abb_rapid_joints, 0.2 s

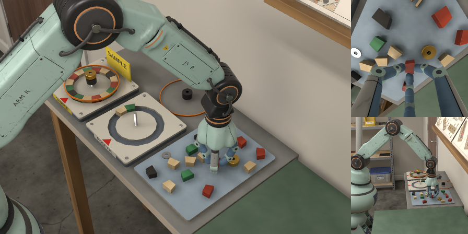R joints 16 36 96 3 41 58, 496 -146 40, 0 0 -100, 24 -97 0, 16, tips 0 -18 146, 15 10 146, -11 6 144. Torso joints 289. Base. Camera -82 -757 1002, 43 58 -69, 80 -60 -1
MoveAbsJ [15.8,35.8,96.3,2.7,41.1,58.3], vmax, fine, tool0;
g_MoveTo 16.3;
Set_thumb [0.0,-18.0,146.0];
Set_index [14.6,10.5,145.9];
Set_middle [-10.7,6.4,143.6];
Set_torso [289.3];
Set_base [0.0,0.0,0.0];

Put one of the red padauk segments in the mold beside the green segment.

MoveAbsJ [15.3,33.0,96.3,2.4,43.9,57.2], vmax, fine, tool0;
g_MoveTo 1.7;
Set_thumb [0.0,-13.8,144.7];
Set_index [10.5,5.4,144.0];
Set_middle [-11.3,6.5,143.3];
